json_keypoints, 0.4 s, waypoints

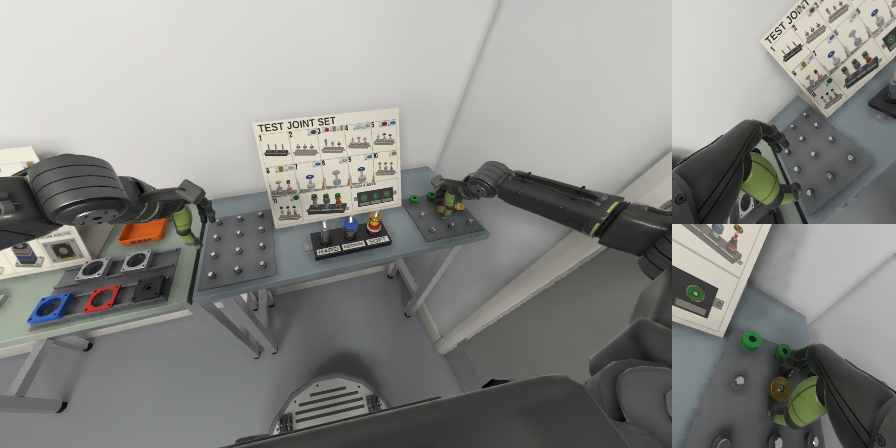R 548 -438 825, 0 -1 -100, 96 -27 0, 46, tips 15 16 125, 24 78 126, 6 77 125, -10 40 66, -21 39 60. L 449 210 969, 1 -1 -100, -100 8 -1, 53, tips 15 -13 124, 24 -81 126, 6 -81 125, -10 -40 66, -21 -39 59. Base. Head -10 48. Camera 100 -14 1329, 66 -12 -75, -17 -98 0
{"right": {"points": [548.2, -437.6, 945.1, 516.2, -429.5, 825.1, 580.1, -447.1, 825.1], "thumb": [15.1, 16.1, 124.6], "index": [23.7, 77.5, 125.6], "middle": [6.1, 77.2, 124.9], "ring": [-10.1, 40.4, 65.9], "little": [-21.1, 38.9, 59.8]}, "left": {"points": [447.9, 210.5, 1089.4, 412.1, 212.8, 969.2, 485.2, 206.9, 969.7], "thumb": [15.2, -12.6, 124.2], "index": [23.7, -81.0, 125.6], "middle": [6.2, -80.8, 125.1], "ring": [-9.6, -40.0, 65.8], "little": [-21.4, -39.0, 59.2]}, "base": [0.0, 0.0, 0.000], "head": [-0.174, 0.839]}

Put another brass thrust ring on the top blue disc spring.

{"right": {"points": [548.3, -437.7, 945.1, 523.7, -431.6, 825.1, 572.7, -445.1, 825.1], "thumb": [15.2, 25.0, 124.7], "index": [23.7, 68.0, 125.6], "middle": [6.0, 68.5, 125.8], "ring": [-10.2, 40.4, 65.5], "little": [-20.8, 39.0, 59.9]}, "left": {"points": [447.9, 210.5, 1089.4, 412.1, 212.6, 969.2, 485.3, 206.7, 969.7], "index": [23.7, -81.1, 125.6], "middle": [6.1, -81.2, 125.1], "little": [-21.2, -38.9, 59.1]}, "base": [-0.1, -0.1, 0.000]}
